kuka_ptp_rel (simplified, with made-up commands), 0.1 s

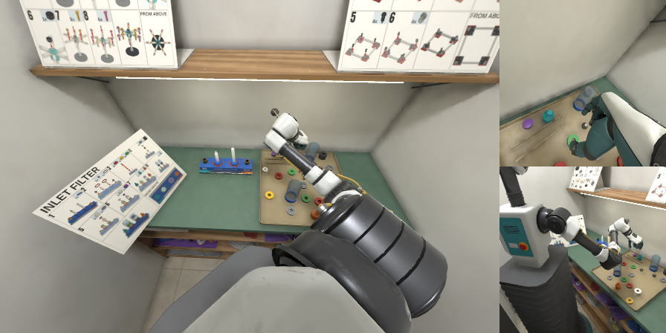R joints 5 45 98 7 -102 103, 386 -568 165, 16 -3 -99, -21 -98 -1, 35, tips 15 12 124, 15 81 125, 6 43 74, -10 40 66, -21 40 59. Torso joints 442. Base. Head -38 50. Camera 52 -53 720, 50 -39 -77, -62 -79 0

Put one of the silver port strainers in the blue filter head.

PTP_REL {A1 -3.62, A2 4.07, A3 -0.81, A4 4.13, A5 2.15, A6 3.04}
